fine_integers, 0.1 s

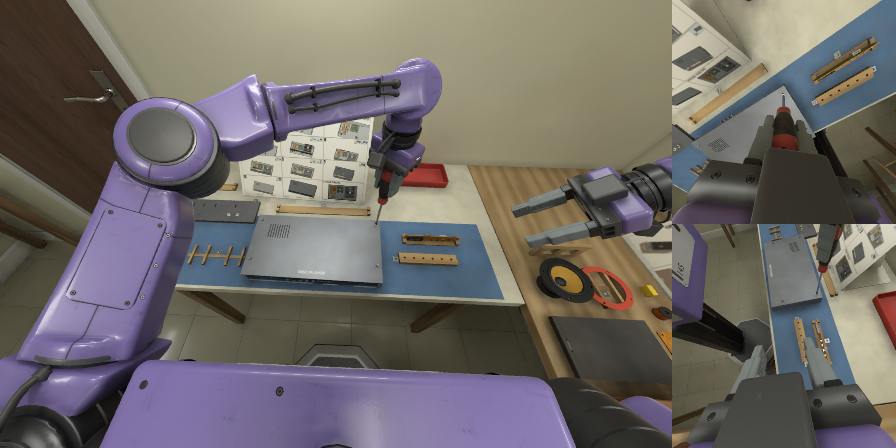R 362 -332 258, 2 71 -71, 100 -3 0, 55. L 497 -102 209, 0 0 -100, -70 -72 0, 30. Base. Head 2 55. Camera 122 3 590, 57 2 -82, 4 -100 0
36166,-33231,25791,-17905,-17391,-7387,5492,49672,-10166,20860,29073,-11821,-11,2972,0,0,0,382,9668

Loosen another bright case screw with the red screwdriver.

36161,-33235,25804,-17903,-17394,-7387,5492,49485,-10133,20856,22741,-21694,93,0,-1,-2,4,379,9667
